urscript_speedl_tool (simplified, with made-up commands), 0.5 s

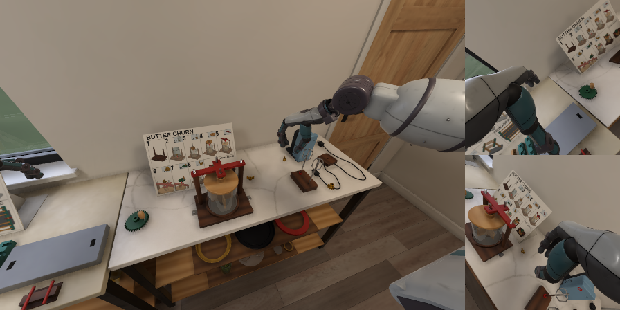R 225 381 519, -1 100 1, -66 -1 75, 33, tips 22 31 152, 34 85 154, 9 85 154. L -578 363 256, 0 100 0, 5 0 -100, 119, tips 21 28 143, 30 -144 145, 6 -144 146. Base. Head -18 40. Camera 677, 0 64 77, 100 0 0

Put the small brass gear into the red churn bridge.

right: speedl(in_tool([-0.202, -0.133, 0.020, 0.00, 0.00, 0.35]), a=5)
right: rq_move(179)
right: set_thumb([0.000, 0.000, 0.000])
right: set_index([0.000, 0.000, 0.000])
right: set_middle([0.000, 0.000, 0.000])
left: speedl(in_tool([0.000, 0.000, 0.000, 0.00, 0.00, 0.00]), a=5)
left: rq_move(0)
left: set_thumb([0.000, 0.000, 0.000])
left: set_index([0.000, 0.000, 0.000])
left: set_middle([0.000, 0.000, 0.000])
set_base([0.000, 0.000, 0.000])
set_head([0.00, 0.00])
